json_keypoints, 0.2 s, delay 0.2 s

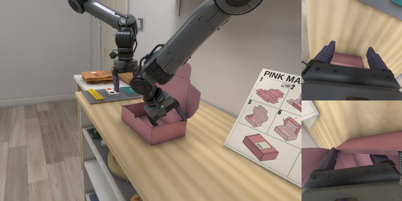R 326 -94 52, 58 -2 -81, -81 12 -58, 86. L 268 209 110, 5 1 -100, 99 15 5, 87. Base. Camera -92 -693 402, 45 83 -34, 89 -46 6
{"right": {"points": [256.5, -91.3, 150.0, 368.9, -100.2, 83.0, 283.8, -87.8, 21.8]}, "left": {"points": [262.0, 208.8, 229.9, 321.3, 217.7, 112.9, 215.4, 201.2, 107.2]}, "base": [0.0, 0.0, 0.000]}

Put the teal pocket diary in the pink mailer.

{"right": {"points": [255.1, -91.6, 144.2, 363.5, -99.2, 71.6, 277.5, -87.6, 15.5]}, "left": {"points": [291.7, 280.7, 215.3, 351.3, 288.8, 96.9, 238.2, 274.1, 93.9]}}
